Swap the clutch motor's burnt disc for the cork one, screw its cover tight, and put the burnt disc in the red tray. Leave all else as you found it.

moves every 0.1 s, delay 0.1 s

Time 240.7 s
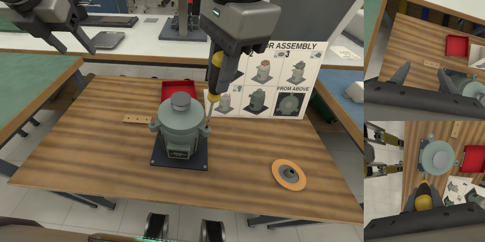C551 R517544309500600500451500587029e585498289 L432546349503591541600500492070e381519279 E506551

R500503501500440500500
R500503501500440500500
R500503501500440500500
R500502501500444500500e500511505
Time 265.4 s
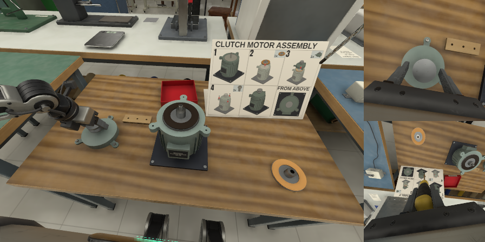C551 R574507313501596530404509475029e616496255 L420604334505594533599500484058e373531262 E506551

L505457496
L510453497
L513451496
L516451495500501500500
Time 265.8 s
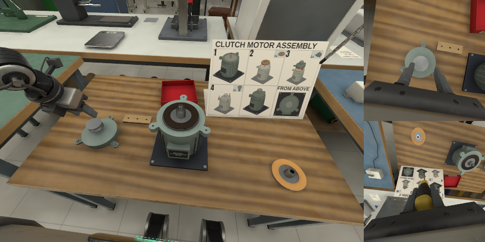C551 R574507313501596530404509475029e616496255 L423587332505594533599500484050e372530260 E506551

L520453495
L527457494501502499500
L534463492502505499500
L542475490502507499500
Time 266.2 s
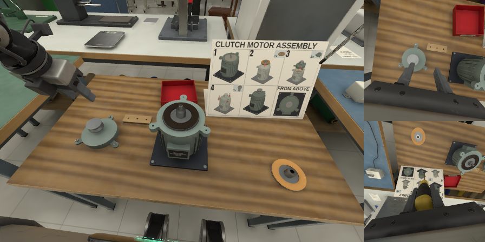C551 R574507313501596530404509475029e616496255 L433568329507594534598500481050e373527264 E506551

L548486490503508499500e512489529
L551495490504509498500e515488530
L552501490504510498500e518489532
L553505489504510498500
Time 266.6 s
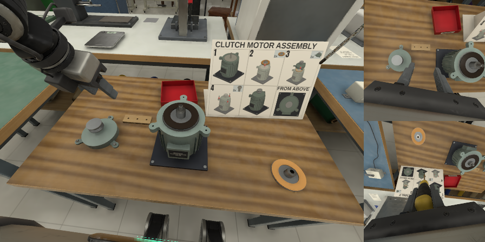C551 R574507313501596530404509475029e616496255 L456562324514591538594500467050e381522279 E506551

L553505490504510498500
L553504490504510498500
L552505490504510498500
L551505491505510498500
